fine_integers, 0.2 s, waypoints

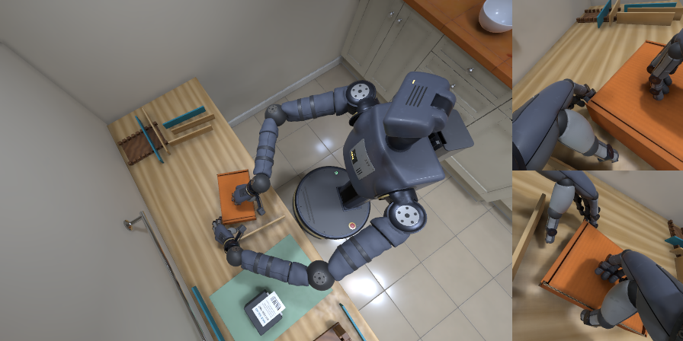R 567 19 894, -17 1 -99, 98 -4 -17, 62, tips 15 8 124, 21 87 125, 4 85 125, -12 86 122, -27 88 110. L 666 103 859, -26 -39 -88, -83 56 0, 90, tips 15 6 125, 21 -99 126, 4 -99 125, -12 -100 122, -28 -98 106. Base. Camera 512 248 1995, -1 -31 -95, -98 18 -5
56661,1920,89428,-21769,-20825,1726,6238,1511,829,12449,2050,8680,12540,393,8452,12540,-1242,8598,12159,-2745,8757,10958,66600,10254,85898,12599,-23810,3108,8996,1488,577,12458,2120,-9911,12594,411,-9927,12530,-1246,-9954,12201,-2755,-9772,10576,0,0,0

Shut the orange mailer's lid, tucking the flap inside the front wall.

56563,1548,90942,-21712,-20836,1873,6201,1538,944,12449,2036,8440,12515,395,8523,12541,-1239,8605,12160,-2744,8754,10959,67670,11914,87691,12776,-23714,3158,8163,1491,-2,12511,2121,-9681,12595,411,-9571,12530,-1244,-9763,12200,-2747,-9701,10585,-9,0,2
